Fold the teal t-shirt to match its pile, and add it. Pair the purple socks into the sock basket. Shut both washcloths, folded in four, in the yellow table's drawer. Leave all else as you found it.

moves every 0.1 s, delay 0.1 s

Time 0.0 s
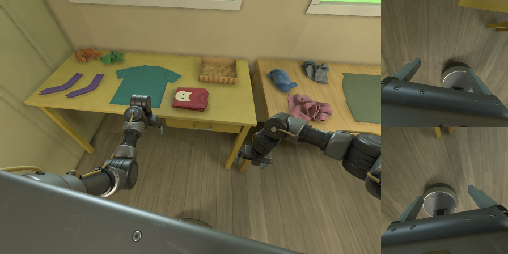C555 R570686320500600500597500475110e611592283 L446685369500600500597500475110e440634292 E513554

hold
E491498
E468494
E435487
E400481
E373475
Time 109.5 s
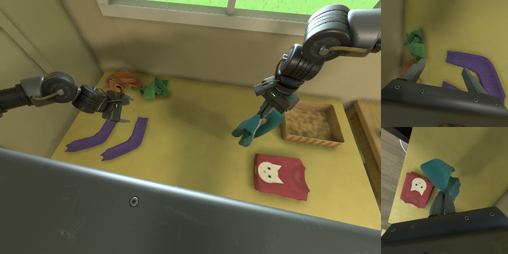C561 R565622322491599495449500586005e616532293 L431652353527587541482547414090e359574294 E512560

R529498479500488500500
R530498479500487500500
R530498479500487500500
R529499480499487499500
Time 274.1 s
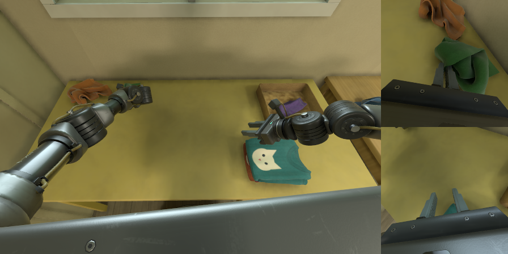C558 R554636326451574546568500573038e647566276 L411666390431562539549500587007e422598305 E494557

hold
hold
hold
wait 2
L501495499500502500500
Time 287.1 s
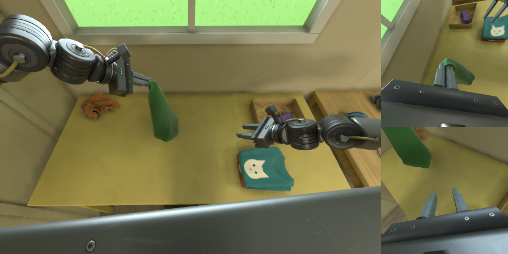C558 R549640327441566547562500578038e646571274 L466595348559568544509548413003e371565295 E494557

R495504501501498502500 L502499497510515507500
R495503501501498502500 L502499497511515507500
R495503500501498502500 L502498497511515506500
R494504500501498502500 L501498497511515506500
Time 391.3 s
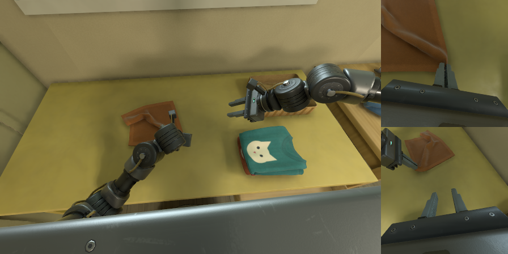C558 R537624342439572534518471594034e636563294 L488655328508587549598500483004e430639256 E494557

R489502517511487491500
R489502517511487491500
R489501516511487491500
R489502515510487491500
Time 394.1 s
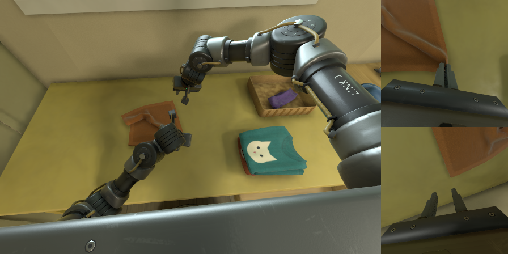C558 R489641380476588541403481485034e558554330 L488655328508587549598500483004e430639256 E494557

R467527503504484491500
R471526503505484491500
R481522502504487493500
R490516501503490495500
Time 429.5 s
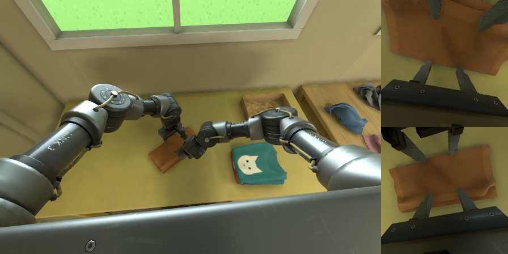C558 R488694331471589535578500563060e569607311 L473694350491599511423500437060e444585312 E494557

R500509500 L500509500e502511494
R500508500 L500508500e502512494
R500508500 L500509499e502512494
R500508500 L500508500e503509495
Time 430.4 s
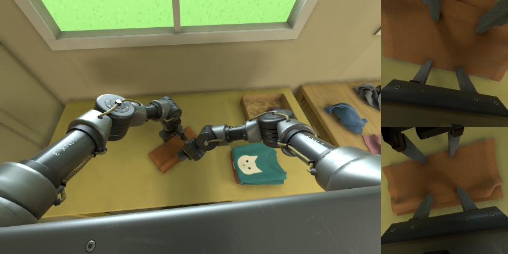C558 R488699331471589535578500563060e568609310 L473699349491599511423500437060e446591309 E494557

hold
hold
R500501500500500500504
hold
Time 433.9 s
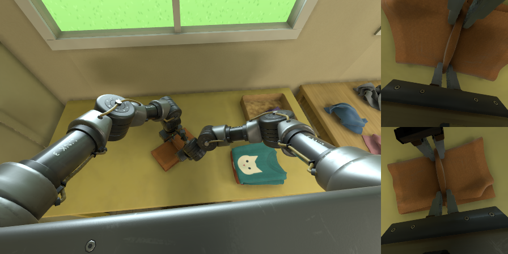C558 R488699331471589535577500563012e568609310 L473699350492599511423500437011e446591309 E494557

hold
R499502500499500500494 L499502500499500500494
L499502500499500500494
L499502500500500501495
L499502500500500501495
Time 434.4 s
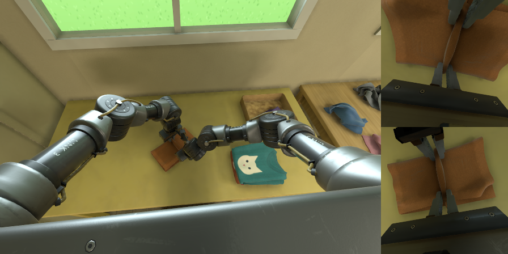C558 R488699331471589535577501563011e568609310 L473699350492599510423500437011e446591309 E494557

R500501500500500500500 L499502500500500500495
hold
hold
hold
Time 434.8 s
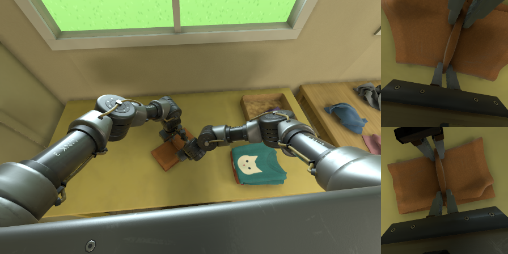C558 R488699331471589535578500563011e568609310 L473699350492599510423500437011e446591309 E494557

hold
Re501504497
R499501500e507515487
Re511524477
Re511529472
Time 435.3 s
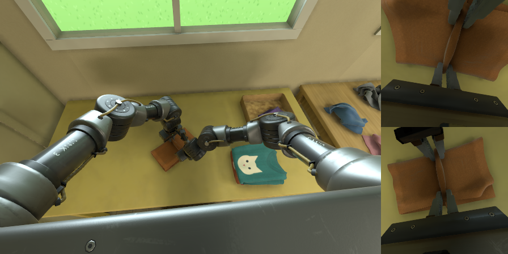C558 R488699331471589535577500563011e569611308 L473699350492599510423500437011e446591309 E494557

Re509528470
Re507527469
Re504526468
Re501525467
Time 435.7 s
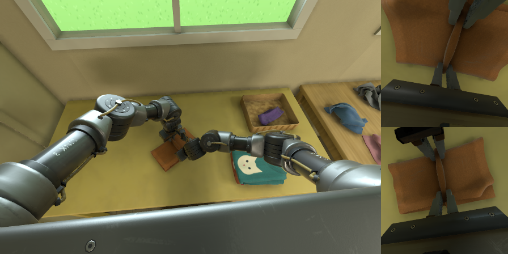C558 R488699331471589535577501563011e572622296 L473699350492599510423500437011e446591309 E494557

Re498524466
Re495521466
Re493520466
Re491518466
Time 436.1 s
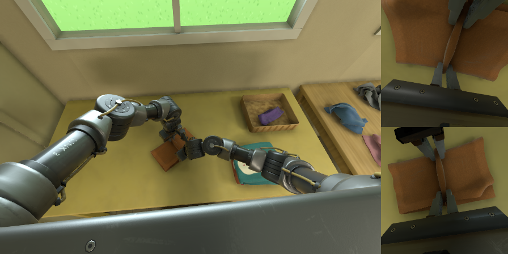C558 R488699331471589535577501563011e572631283 L473699350492599510423500437011e446591309 E494557

Re488517466
Re486515466
Re484513468
Re483511470
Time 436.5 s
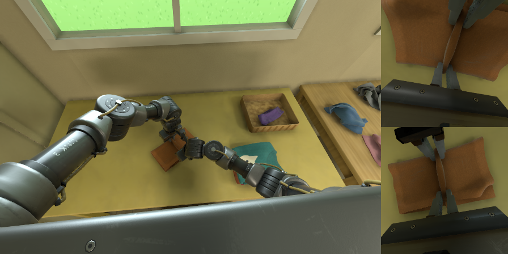C558 R488699331471589535577501563011e567638270 L473699350492599510423500437011e446591309 E494557

R500498500e487507478 L499498500
R501492500e493503488 L499492500
R501484500 L499484500
R500476501 L499476500
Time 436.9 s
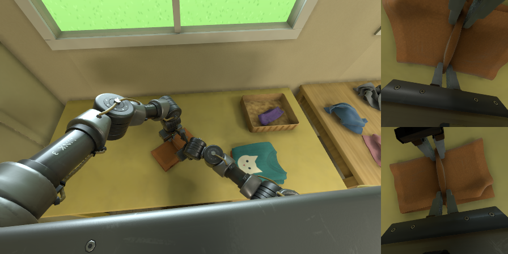C558 R488697331471589535577501563011e562641261 L473698350492599510423500437010e445590310 E494557

R500472500 L500472500
R500471500500501500500 L500470500
R500472500500503500500 L501471501500503500500
R500472501500507500500 L502472502500507500500
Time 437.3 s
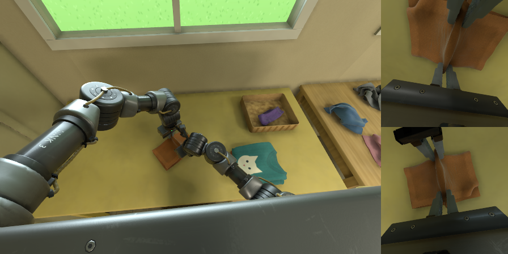C558 R488687331471589535578501563011e560641259 L473688349492599511423500437010e439583313 E494557

R501472501500509500500 L504473504500509500500
R501473502500509500500 L506473506500509500500
R501473502500508500500 L507473507500508500500
R501474502500507500500 L507474507500508501500
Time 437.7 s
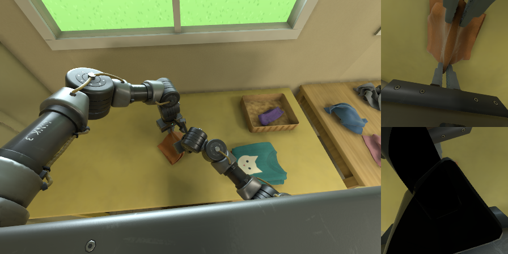C558 R489676331475589538584501554011e558641259 L475677351493599512416501445010e436574316 E494557

R501474502500508500500 L508474506499507501500
R501474502500508499500 L509473507500508500500
R502474502500509499500 L510474506500509500500
R502474502500511500500 L511475506500511500500
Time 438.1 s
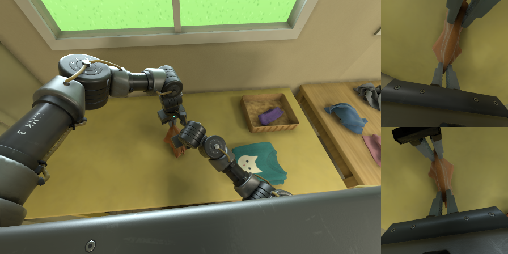C558 R489665332479589541589501545011e556641262 L478666354494599512411500455010e438567318 E494557

R503475502499512500500 L512475506500512500500
R504475503499513500500 L513475505500513500500
R504476502500513500500 L514476505500513500500
R505476502500512500500 L515476505500512500500e511480501
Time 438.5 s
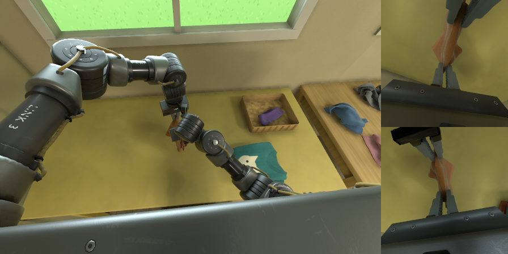C558 R490655333486589543595501530011e554638268 L483656356496599513405500470009e439559319 E494557

R506477502500512500500 L516477505500512500500e512480500
R506478502500512500500 L516477505500512500500
R505481502500510499500 L514481504500510500500
R504485502500507500500 L511486503500508500500
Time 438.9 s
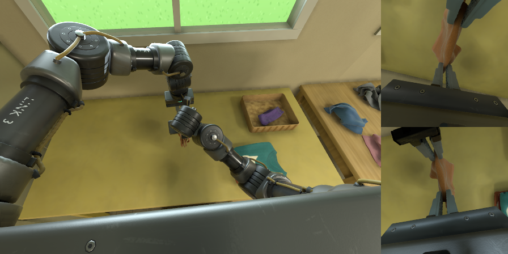C558 R492645334494589545599501513011e553635275 L489646358498599513401500487008e444551319 E494557

R502491501500504500500 L507492502500505500500
R501497500500502500500
hold
hold
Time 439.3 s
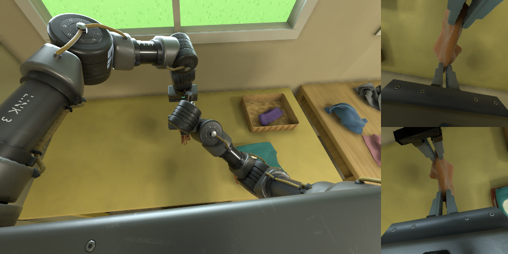C558 R493641335497589545600501506010e552634278 L492642358499599513400500494008e447548318 E494557

hold
hold
hold
hold
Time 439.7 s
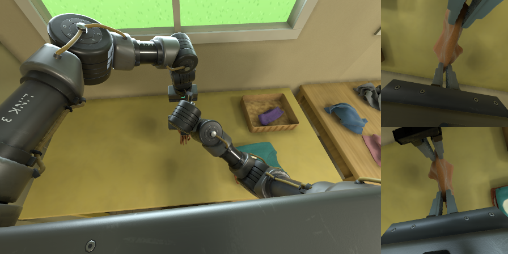C558 R493641335497589545600501506010e552634278 L492642358499599513400500494008e447548318 E494557

hold
hold
hold
hold
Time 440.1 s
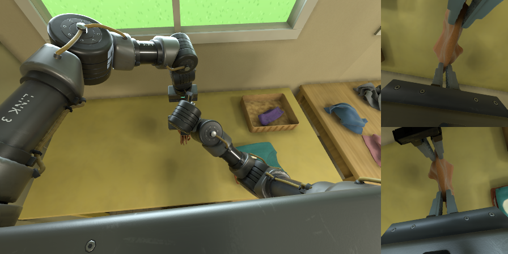C558 R493641335497589545600501506010e552634278 L492642358499599513400500494008e446548318 E494557

L500499500 B500500499
B500500495
B500500487
B500500479
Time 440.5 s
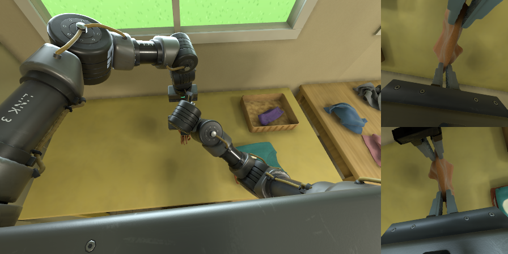C558 R494641335497589545600501506010e553634278 L492642358499599513400500494008e447548318 E494557

B500500472
R502499499 L502500501 B500500465
B500500458
L501500500 B500500452
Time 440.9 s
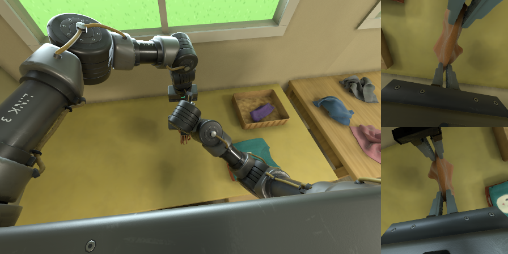C558 R494641335497589545600501506010e553634278 L492642359499599513400500494008e447548318 E494557

R501500500 B500500446
B500500440
L501500500 B500500435
B500500430
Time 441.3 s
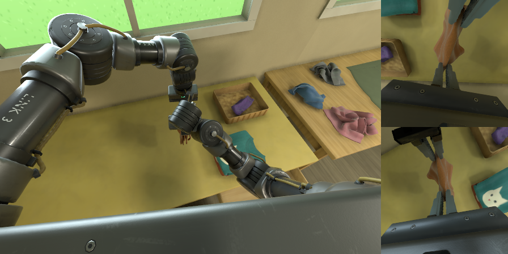C558 R494641335497589545600501506008e553634278 L493642359499599513400500494008e447548318 E494557

B500500424
R501500499 B500500421
L501499499 B500500418
B500500415
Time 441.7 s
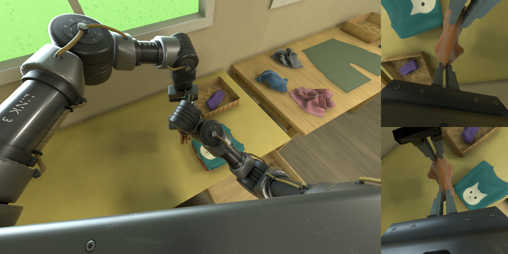C558 R494641335497589545600501506008e553634277 L493642359499599513400500494008e447548318 E494557

R500499499500501500500 L501499500 B500500412
L501500500500501500500 B500500412
B500500410
B500500409
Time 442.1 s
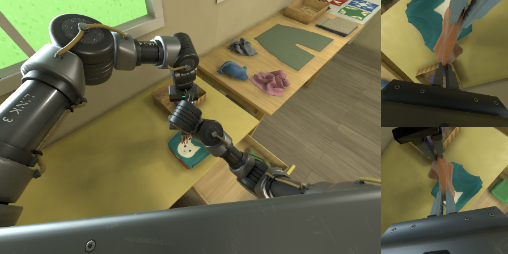C558 R494641335497589545600501505008e553634277 L493642359499599513400500494008e447548318 E494557

B500500410
B500500411
B500500413
B500500414
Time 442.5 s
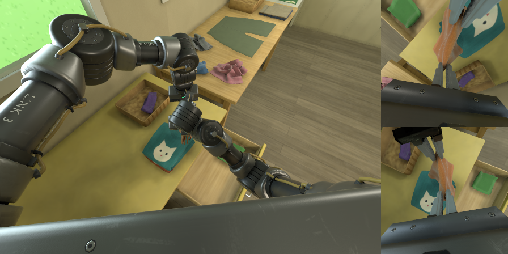C558 R494641335497589545600501505008e553634277 L493642358499599513400500495008e447549318 E494557

B500500417
B500500420
B500500425
L499499500 B500500429
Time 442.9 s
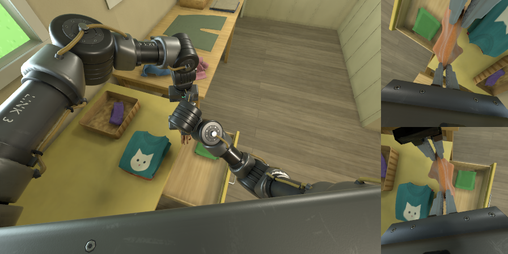C558 R494641335497589545600501505008e553634277 L493642359499599513400500495008e447549318 E494557

B500500435
B500500439
B500500446
L499500500 B500500452
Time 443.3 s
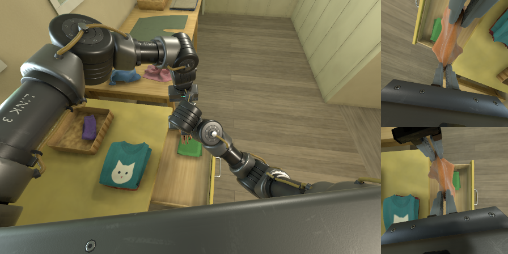C558 R494641335497589545600501505008e553634278 L493642359499599513400500495008e447548318 E494557

R499500499 B500500458
B500500465
L499500499 B500500473
B500500480
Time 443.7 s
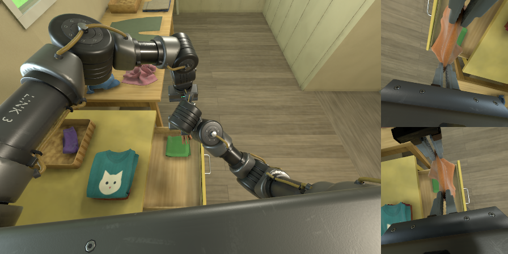C558 R494641334497589545600501505008e552634278 L493642359499599513400500495008e447548318 E494557

B500500486
R498499500 L498499500
B492500499
B477500501
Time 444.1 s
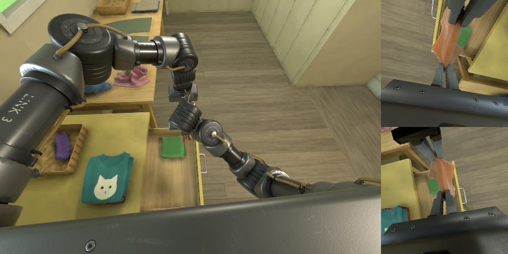C558 R494641335497589545600501505008e552634278 L492642358499599513400500495008e446548318 E494557

L500499498 B461500500
B451500500
B446500500
B449500500
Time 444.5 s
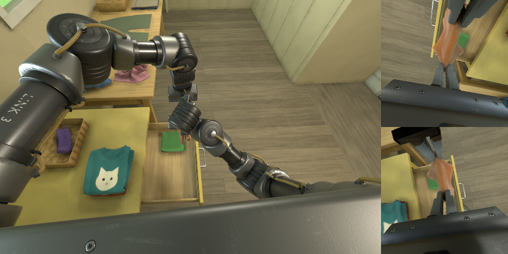C559 R494642333497589545600501505008e553634275 L492643357499599513400500495008e447548316 E494557

R500500500500500500500 B460500500
L499504506500500500500 B477500500
hold
hold
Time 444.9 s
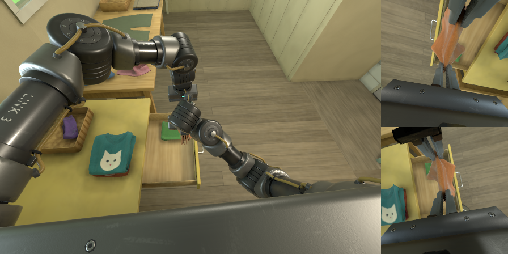C558 R493641336497589546600501505008e552634280 L492641360499599514400500495008e446549321 E494557

hold
hold
hold
hold
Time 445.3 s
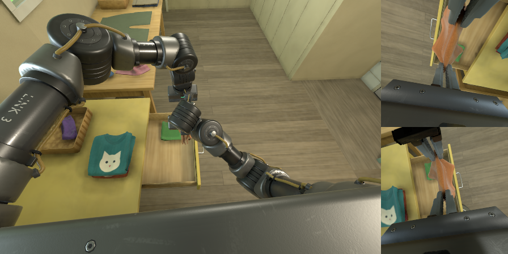C559 R494642334497589545600501505008e552634277 L492642358499599513400500494008e446548317 E494557

hold
hold
hold
hold
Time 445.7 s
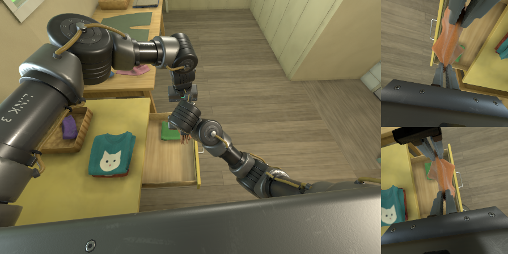C558 R493641335497589545600501505008e552634278 L492642359499599514400500494008e446548318 E494557

hold
hold
hold
hold
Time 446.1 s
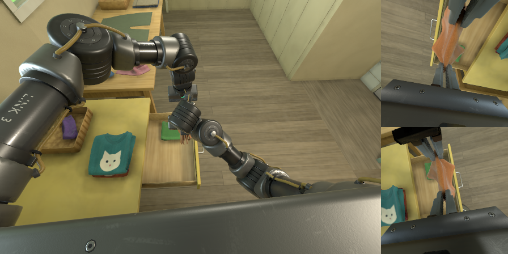C558 R493641335497589545600501505008e552634278 L492642359499599514400500494008e446548319 E494557

hold
hold
hold
hold
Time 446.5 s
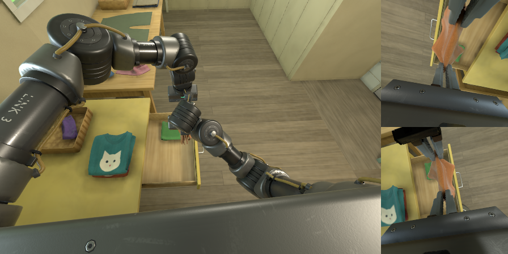C558 R493641335497589545600501505008e552634278 L492642359499599514400500494008e446548318 E494557

hold
hold
R500502500 L500502500
R500508500e500508500 L500508500e500508500
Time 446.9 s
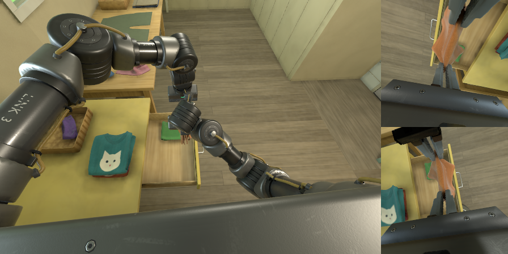C558 R493641335497589545600501505008e552634278 L492642359499599514400500494008e446548318 E494557

R500515499e500516500 L500515499e500516500
R500522499e500522500 L500522499e500522500
R500526500e502523499 L500526501e501525500
R500526500e502523499 L500526501e501525500
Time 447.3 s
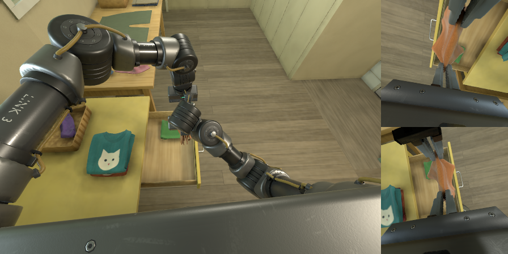C558 R493642335497589545600501505008e553634278 L492643359499599514400500494008e446549319 E494557

R500525500e501523499 L500525500e501524500
R500522500e500522500 L500522499e500522500
R500521499e500522500 L500521499e500522500
R500520500e500522501 L500520500e500521500
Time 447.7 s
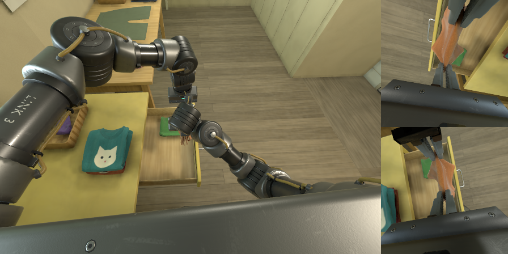C558 R493643335497589545600501505008e553634277 L492644359499599514400500494008e447550318 E494557

R500522500e500522500 L500522500e500522500
R500522500e500522500 L500523500e500522500
R500521499e500522500 L500522500e500522500
R500520500e499522501 L500520500e500521500
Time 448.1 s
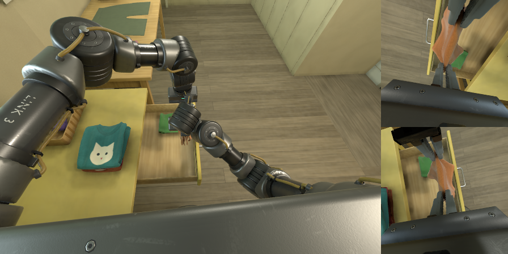C558 R494643335497589545600501505008e553634277 L492644358499599514400500494008e447550318 E494557

R500522500e500523500 L500521500e500523500
R500522500e500522500 L500521500e500522500
R500519499e499521500 L500519500e500520500
R500514499e497520502 L500514500e499516500
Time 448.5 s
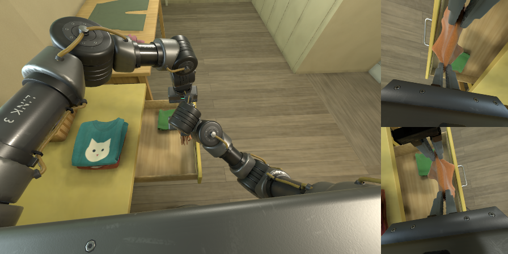C558 R494643335497589545600501505008e553634277 L492644359499599514400500494008e447550318 E494557

L500507500
hold
hold
hold
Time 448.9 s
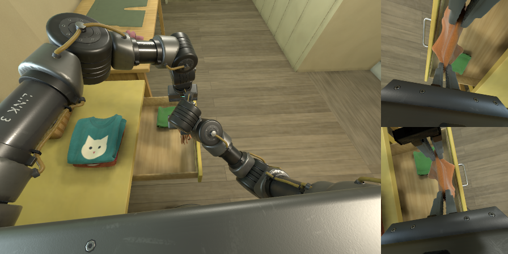C558 R493641335497589545600501505008e552634278 L492642359499599514400500494008e446548318 E494557

hold
R500501500
hold
hold
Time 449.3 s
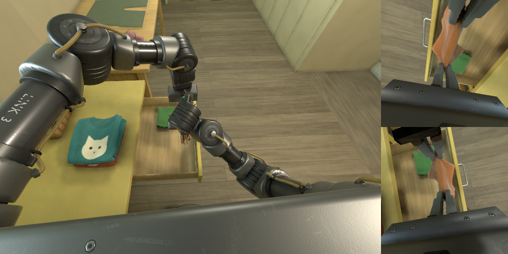C558 R493641335497589545600501505008e552634278 L492642359499599514400500494008e446548318 E494557

hold
hold
hold
R502504499499500499500 L502503499500501497500
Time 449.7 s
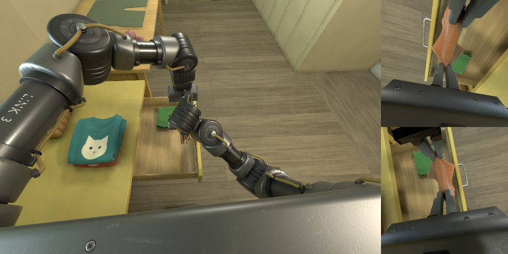C558 R493641335497589545600501505008e552634278 L492642359499599514400500494008e446548318 E494557

R504508497497501499500 L504507497499501494500
R507513496496501498500 L506513496498501490500
R507517496495501498500 L507517496497501487500
R507520496494501497500 L507519497497502485500
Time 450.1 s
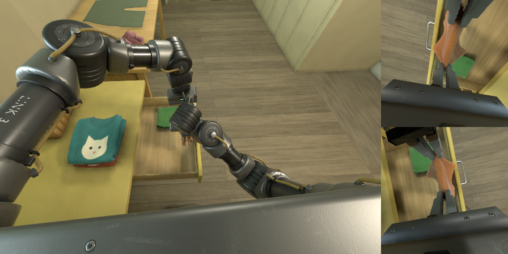C558 R495645334499591542600499505008e553635276 L494646357509599512401509495008e442551319 E494557

R504520497494501497500 L506519497497502485500
R502520498497501497500 L504519498499501486500
R501520499499501498500 L502519499500500488500
R501521499500500498500 L500520500501500489500
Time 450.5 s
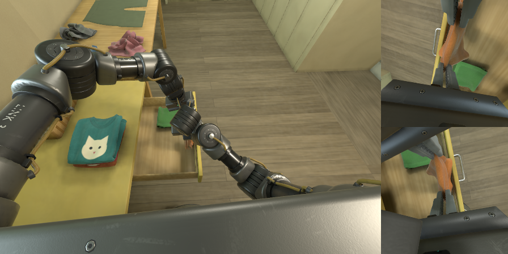C558 R497653333503593536600495504008e553636274 L496653356528596508404528496008e432560319 E494557

R500520500500500498500 L499519500501500489500
R497519499 L495518500501500492500
R492517499500500500500 L491517500500500496500
R488515498500500501500 L488515499500500498500
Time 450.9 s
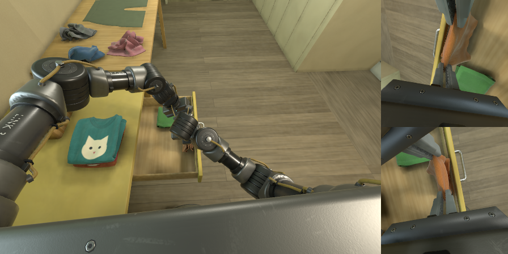C558 R496661332505593536600493504008e556636274 L495661356539592509408540497008e424569317 E494557

R485513498500500502500 L487514498
R484513498500500502500 L484513498500500502500
R482513498499500503500 L482513498500500505500
R483512498499500503500 L482512498500500506500
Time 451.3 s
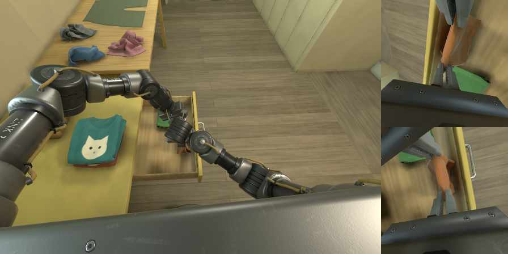C558 R490667332503593536600496504008e554636274 L489667356538592508408539497008e420572316 E494557

R483511497500500503500 L483512498500500506500
R485508498500500502500 L486509499500500505500
R489506499500500502500 L490506499
R494503499 L494503499500499502500
